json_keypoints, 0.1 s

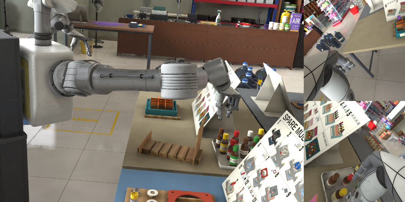R 630 -433 174, 1 0 -100, 100 3 1, 18, tips 15 27 135, 16 75 136, 6 47 80, -11 43 71. L 453 499 247, 0 0 -100, -100 0 0, 104, tips 9 10 133, 25 -112 135, 7 -113 135, -11 -113 131. Base. Camera -430 -1271 655, 60 74 -32, 79 -61 7
{"right": {"points": [629.0, -432.9, 293.6, 610.9, -433.3, 173.5, 648.6, -432.3, 173.7], "thumb": [14.7, 27.1, 134.6], "index": [16.1, 74.9, 135.6], "middle": [6.4, 47.3, 79.8], "ring": [-10.6, 43.3, 71.0]}, "left": {"points": [453.4, 499.6, 366.8, 391.3, 499.3, 246.9, 515.0, 499.3, 246.7], "thumb": [8.8, 9.9, 133.1], "index": [24.9, -112.5, 134.8], "middle": [6.5, -112.6, 135.3], "ring": [-11.3, -113.2, 131.3]}, "base": [0.0, 0.0, 0.000]}

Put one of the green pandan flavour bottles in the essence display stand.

{"right": {"points": [612.5, -488.0, 279.8, 594.6, -488.2, 159.7, 631.7, -487.6, 160.0], "thumb": [14.8, 26.8, 134.5], "index": [15.9, 74.4, 135.5], "middle": [6.3, 47.5, 80.2], "ring": [-10.7, 43.5, 70.6]}, "left": {"points": [453.3, 499.7, 366.7, 391.3, 499.6, 246.8, 515.0, 499.6, 246.6]}}
